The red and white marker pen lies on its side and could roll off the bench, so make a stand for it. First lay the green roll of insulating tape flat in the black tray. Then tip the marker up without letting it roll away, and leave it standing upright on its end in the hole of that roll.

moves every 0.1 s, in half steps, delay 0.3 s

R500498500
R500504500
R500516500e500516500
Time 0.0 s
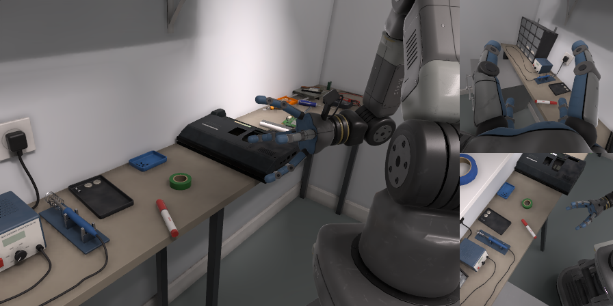C527 R523564397404507473478542588126t500427623i572500623m500572623r428500623e574496390

R500530500e499532498
R500544500e500546500
R499550498e500550504
R499548498e500548504
R500542500e500542500
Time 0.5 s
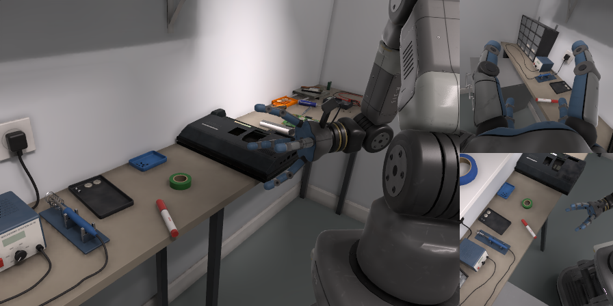C527 R523568397404507473478543588126t500427623i572500623m500572623r428500623e574500391

R500540500e500542500
R500538500e501540497
R500534500e500536496
R500524500e500528488
hold
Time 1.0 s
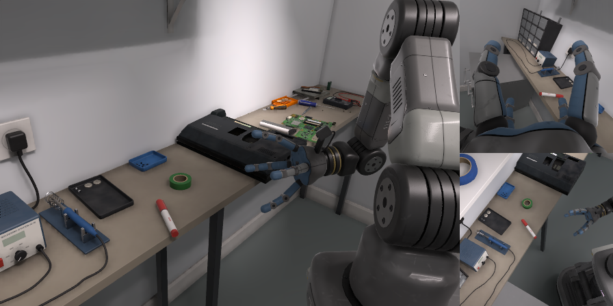C527 R523583397404507473478543588126t500427623i572500623m500572623r428500623e574512392

hold
hold
hold
hold
R487502517499502498500t500505500i494500500m500494500r506500500
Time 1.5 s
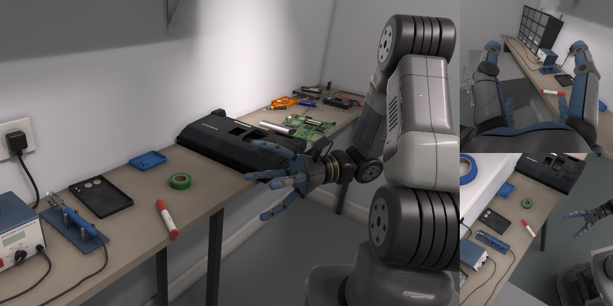C527 R523587397404507473479542588126t500427623i572500623m500572623r428500623e574518390

R476504537498504497500t500509501i493500502m500493502r507500502
R466506550495510492500t500516504i477500505m500477505r523500505
R460506556493518485500t500503499i497500499m500497499r503500499
R458504557490524480500t500500499
R460506556489526479500i506500497m500506497r494500497
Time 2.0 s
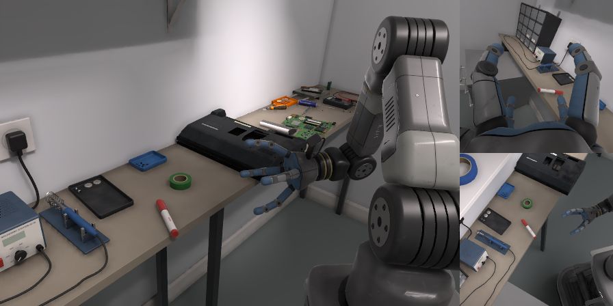C527 R520587401404508474480543588122t500432624i568500624m500568624r432500624e572519391

R461506558489526479500t500500499i502500498m500502498r498500498
R459506559489528479500t500512501i481500501m500481501r519500501
R458508557489528476500t500501500i499500500m500499500r501500500
R458508557489528476500
R458510557489526479500t500495499
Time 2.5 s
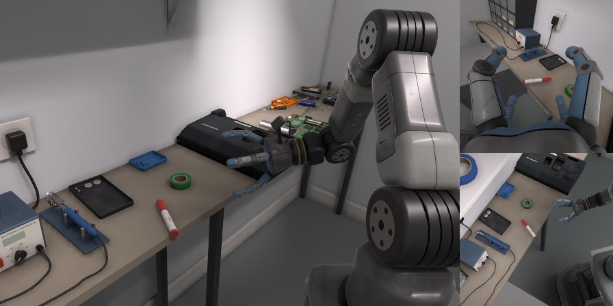C527 R508590419403525494509554584112t500437624i563500624m500563624r437500624e566516389

R458510557489526479500
R458512557488528477500i502500499m500502499r498500499
R458512557490528478500
R459516555490526478500
R459518555488526477500
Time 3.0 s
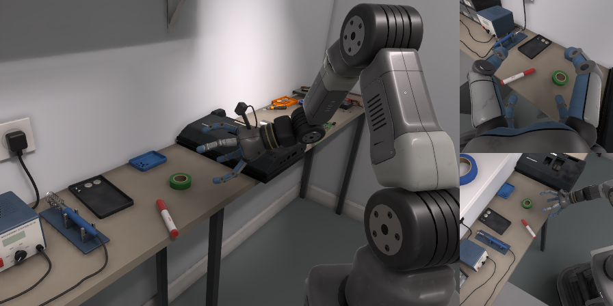C527 R498593434410543512537558573110t500438624i561500624m500561624r439500624e558515386

R459520555488526477500
R458522553489526479500
R462524548490524480500
R464526544492522484500
R468530539494518487500
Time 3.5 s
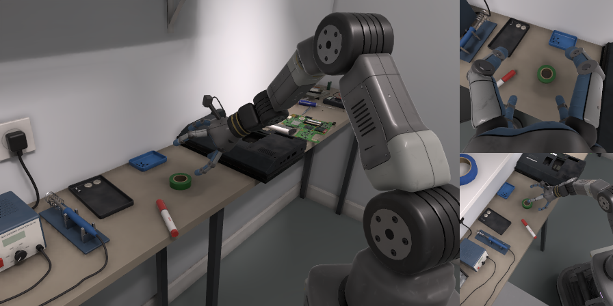C527 R487598450426562525564555554110t500438623i562500623m500562623r438500623e549518387

R473534532496512490500
R481532522
R486526511500504500500
R493514504500502500500
hold
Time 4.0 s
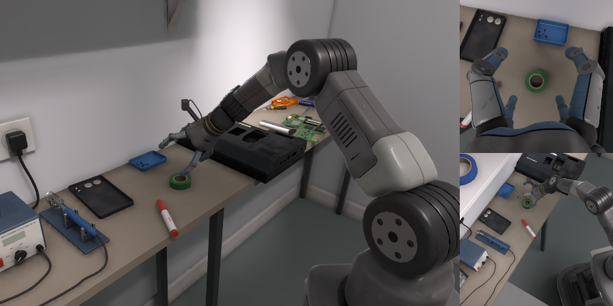C527 R477608462441574532580547537111t500438623i562500623m500562623r438500623e540529392

hold
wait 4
R502496499
hold
R502496499
hold
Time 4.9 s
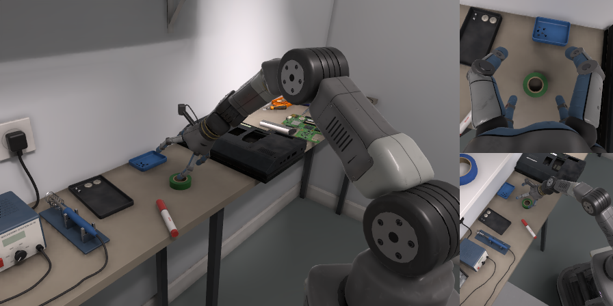C527 R476611463442574533580547536111t500438623i562500623m500562623r438500623e538533394

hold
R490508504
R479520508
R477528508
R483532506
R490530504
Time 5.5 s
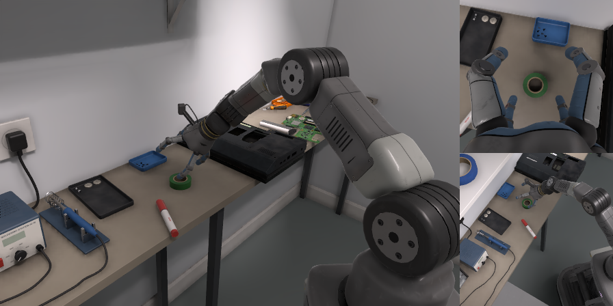C527 R475611464442574533580547536111t500438623i562500623m500562623r438500623e538534394

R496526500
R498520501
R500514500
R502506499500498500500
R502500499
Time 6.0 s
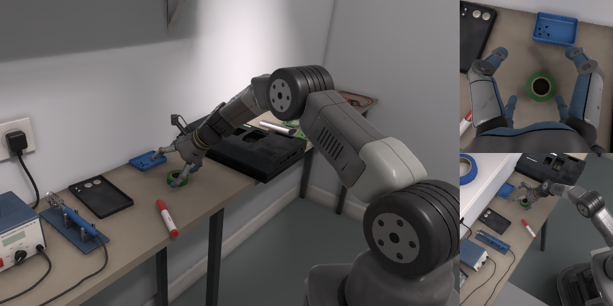C527 R471619465442575532580547536111t500438623i562500623m500562623r438500623e534542396

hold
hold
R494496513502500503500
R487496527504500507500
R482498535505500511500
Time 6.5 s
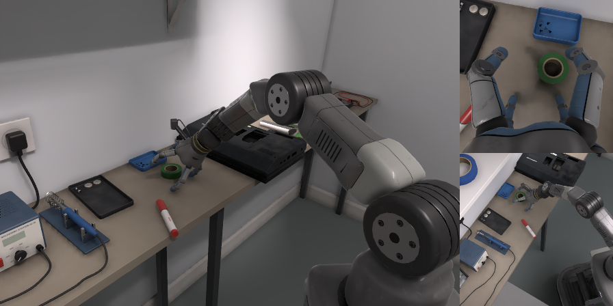C527 R471622465442575532580547537111t500438623i562500623m500562623r438500623e534543397

R480496536506500513500
R481496533508500512500
R485496529506500510500
R488496522503502508500
R490496518503502505500
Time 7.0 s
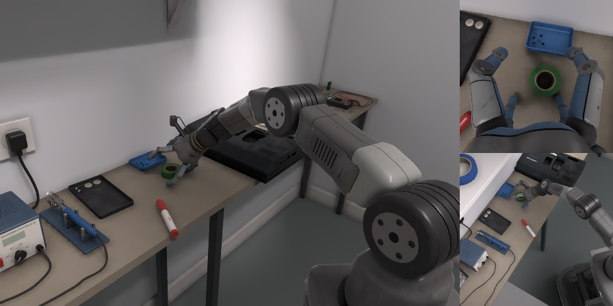C527 R467621472437569534577551539111t500438623i562500623m500562623r438500623e534551400

hold
hold
hold
hold
Rt500513502i491500501m500491501r509500501
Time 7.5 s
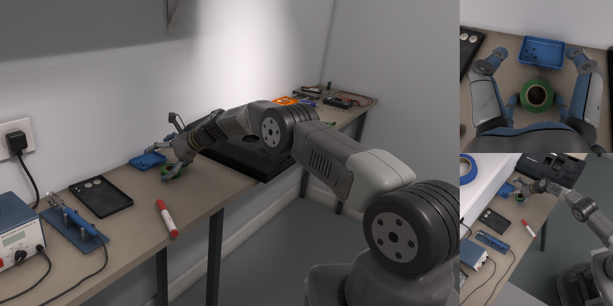C527 R464621478433564537574554540111t500438623i562500623m500562623r438500623e534560401

hold
Rt500513502i491500501m500491501r509500501
Rt500513501i491500501m500491501r509500501
Rt500513500i491500500m500491500r509500500
Rt500513499i492500500m500492500r508500500
Rt500513499i492500500m500492500r508500500
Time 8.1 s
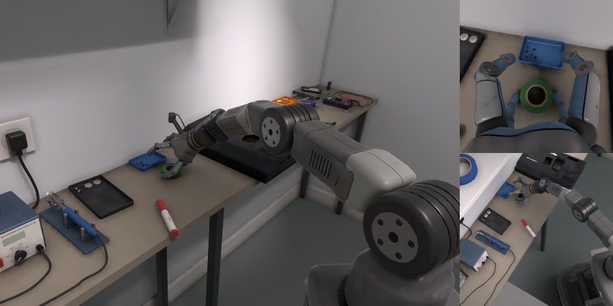C527 R464621478433564537574554540089t500451625i554500624m500554624r446500624e534560401

Rt500513498i492500500m500492500r508500500
Rt500511498i493500500m500492500
Ri493500500
Rt500504499i493500500
Ri494500500
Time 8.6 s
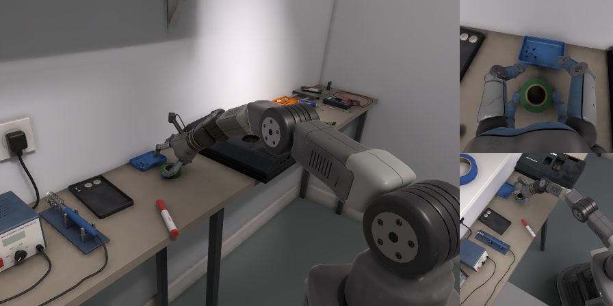C527 R464621478433564537574554540064t500471624i542500624m500549624r451500624e534560401

R501494497
R502478489
R500460474500498500500
R486452452500494500500
R468456435500488500500
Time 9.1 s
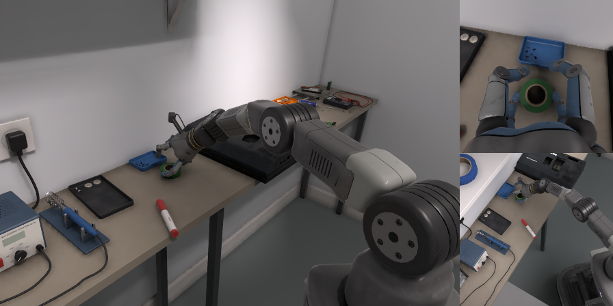C527 R464620478433564537574554540058t500477623i534500624m500549624r451500624e534560401

R452466424500482500500
R440476417500480500500
R433484417498480501500
R430490419500480500500
R432500427500480500500
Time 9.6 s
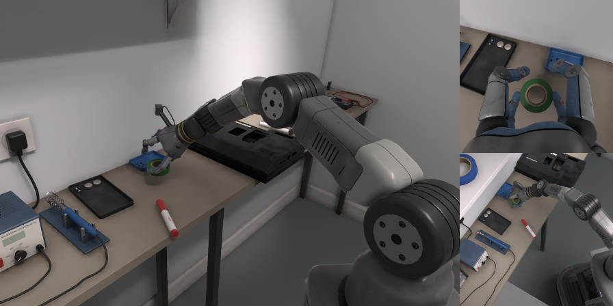C527 R457611465430564532570554546058t500477623i534500624m500549624r451500624e531544395

R438504435500482500500
R445510447498486501500
R454512458500490500500
R466516472500494500500
R477518486
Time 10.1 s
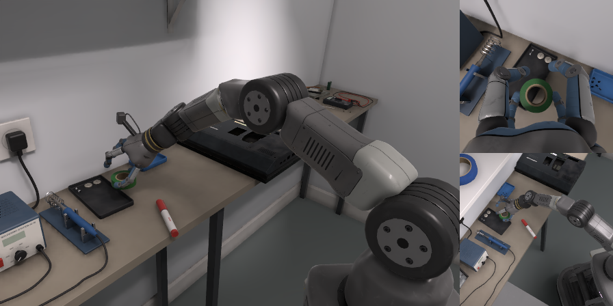C527 R436610443425564518561554559058t500477623i534500624m500549624r451500624e523544389

R488510493
hold
hold
R503498501
hold
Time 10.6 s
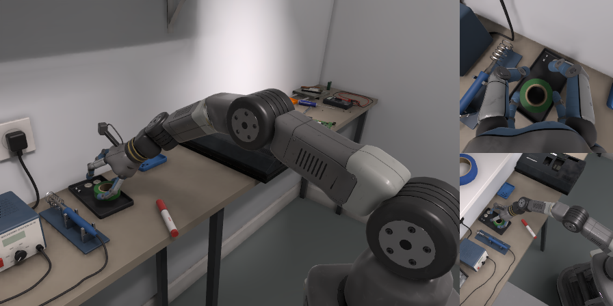C527 R429614437425564515558554561058t500477623i534500624m500549624r451500624e518550386

hold
hold
R494504499503500498500
R490514499507500496500
R492518498507500496500
R496516498
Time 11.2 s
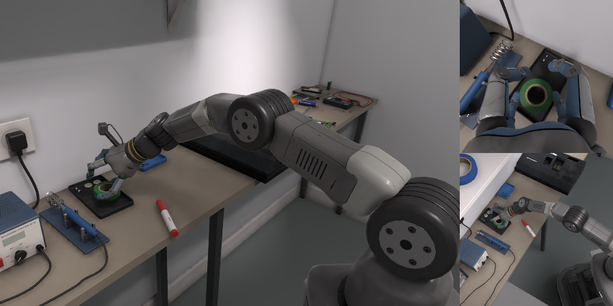C527 R429615438425564515558554561058t500477623i534500624m500549624r451500624e518550387

R500512500
R503510501
hold
R502500499
hold
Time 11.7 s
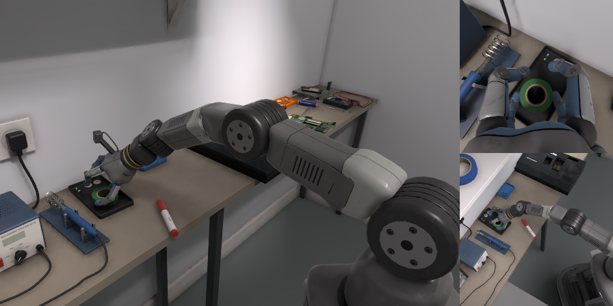C527 R427619437427566517560550563058t500477623i534500624m500549624r451500624e516555386

hold
Ri494500499m500507499r493500499
Rm500508499r492500499
Ri494500499m500508499r492500499
Ri495500499m500507499r493500499
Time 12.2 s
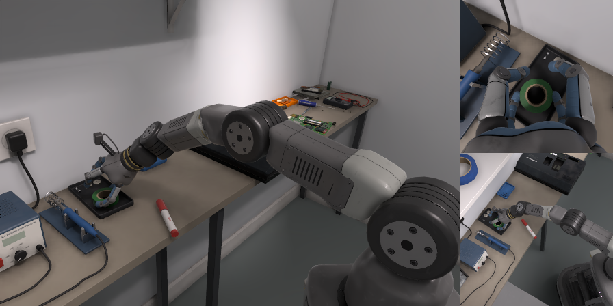C527 R427620437427566517560550563058t500477623i534500624m500549624r451500624e516556386

Ri495500500m500504500r496500500
Ri495500500m500501500r498500500
hold
Ri498500500r501500500
hold
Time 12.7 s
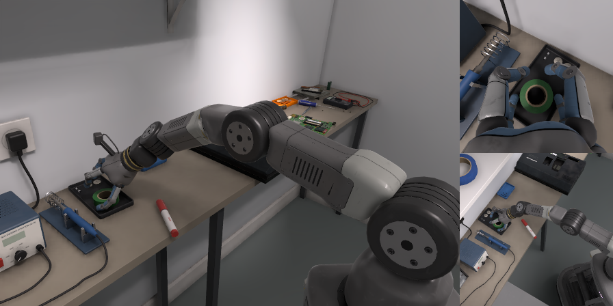C527 R427620437427566517560550563068t500477623i526500623m500558623r442500623e516556386

hold
R512474497t500493500i507500500m500489500r511500500
R523452495m500488500r512500500
R536440489495510496500m500489500r511500500
R544440486490520492500m500489500r512500500
R549448483486526490500m500488500r512500500
R554460480483530487500m500488500r512500500
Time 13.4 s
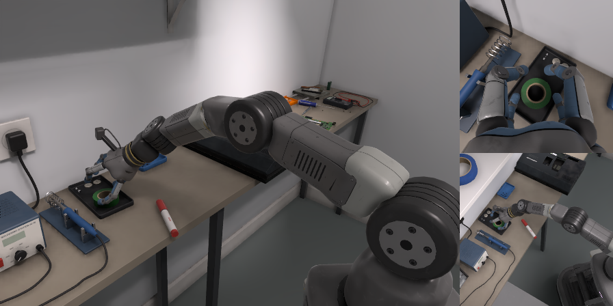C527 R428617437427566518560550563066t500474623i526500623m500554623r446500623e518549386

R557472478481532489500m500488500r512500500
R559482477481532489500t500504499i495500498m500496499r504500499
R560492476483532487500t500500501i500500499m500496500r504500500
R561496477481534486500t500499500i501500500m500497500r503500500
R561502477480534487500
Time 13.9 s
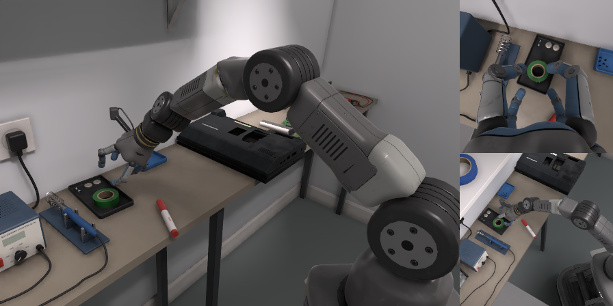C527 R442604432438574525577551539052t500470623i530500623m500536623r465500623e524529379

R560508476481534489500t500499500
R559512477483532487500
R557516478483532487500
R551520479483530487500
R545524481484528489500
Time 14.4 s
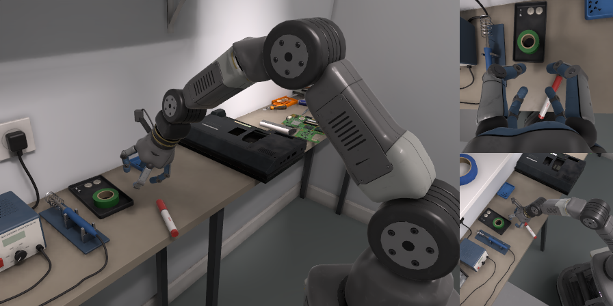C527 R458604426455585527589546505048t500470623i530500623m500531623r469500623e529519373

R538530485487524491500
R533532488488520493500
R523532492492512495500
R513530494496506498500
R506518498
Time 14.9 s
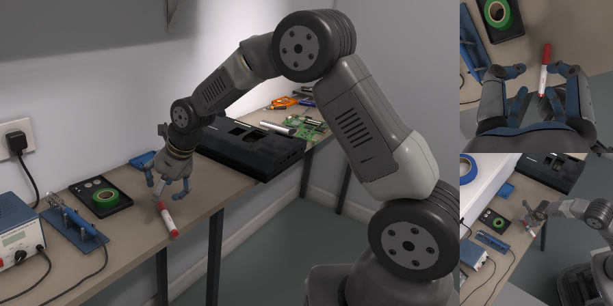C527 R471610421469592524590536477047t500470623i530500623m500531623r470500623e531517372

hold
hold
hold
hold
R496508505493500493500
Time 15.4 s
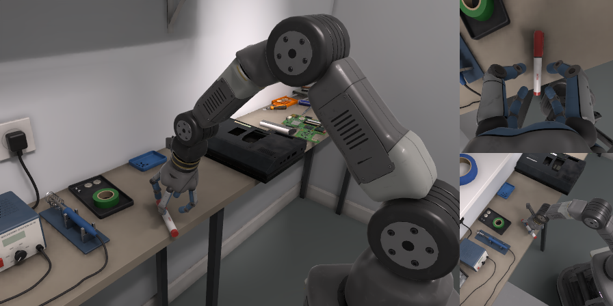C527 R475617419474594522589532468047t500470623i530500623m500531623r470500623e530519373

R489516509486500485500
R487522513480500480500
R490524511477498479500
R494522509478498481500
R497520507481498481500
R498520504485500484500
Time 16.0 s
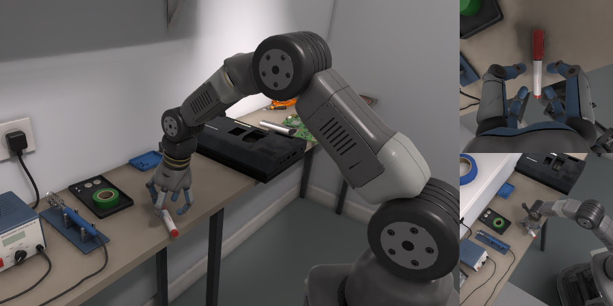C527 R473621421485598510592518465047t500470623i530500623m500531623r470500623e526525377

R499518503488500489500
R501516502494500494500
R503514501
R502508499
hold
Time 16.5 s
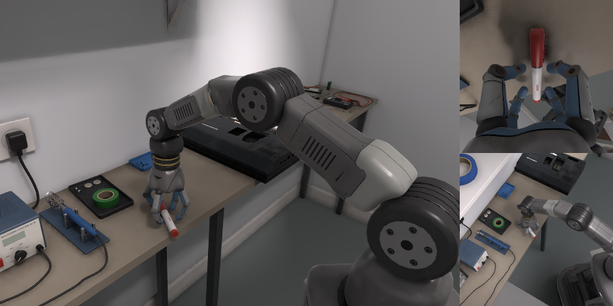C527 R472628422499600495594499465047t500470623i530500623m500531623r470500623e520540383

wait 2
Rt500512500i488500500m500488500r512500500
hold
Rt500513500i488500500m500487500r513500500
Rt500503499i496500499m500495499r505500499
Rt500504498i494500497m500493497r506500497
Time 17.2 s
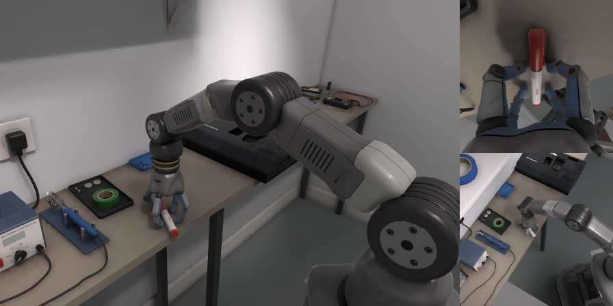C527 R472629421499600495594499465044t500471623i529500623m500529623r471500623e519542384

Rm500494497
hold
Rm500496498
hold
hold
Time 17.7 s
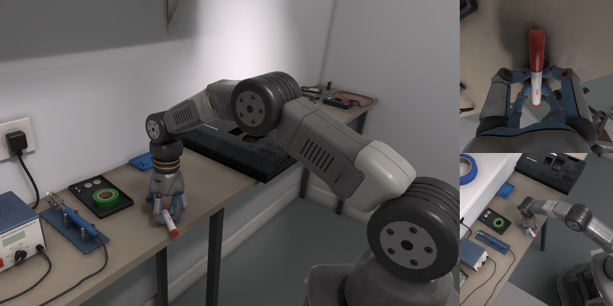C527 R472629421499600495594499465024t500481623i519500622m500519623r481500623e519542384

R500474500i496500499
R498452501502498503500
R494444502508492512500
R494450502510486520500
R492458503513484525500
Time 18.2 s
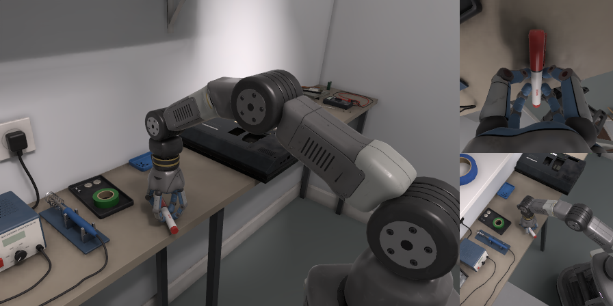C527 R472626422499600495594499465024t500481623i519500623m500519623r481500623e519541384

R490464504516482528500
R490468504516482528500
R489470505516482528500
R484472505517480530500
R483474506517480530500
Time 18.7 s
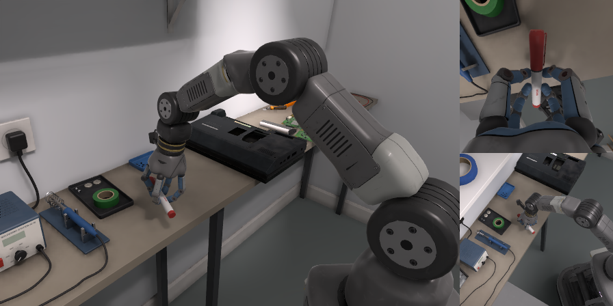C527 R469615423478597506595522480024t500481623i519500623m500519623r481500622e525528379

R483476506516482528500
R481478507516482528500
R479478508517480530500
R479480508517480530500i495499498r504499499
R478482510517480530500
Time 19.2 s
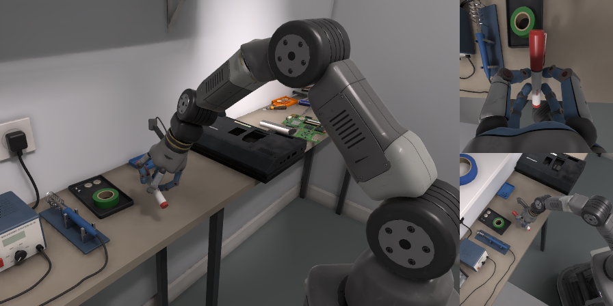C527 R463608425452587514588548501024t500481623i519500623m500519623r481500622e531520377

R476484511517482530500
R473486510517482530500
R471488511517480530500
R473488513517480530500
R473490513518482529500
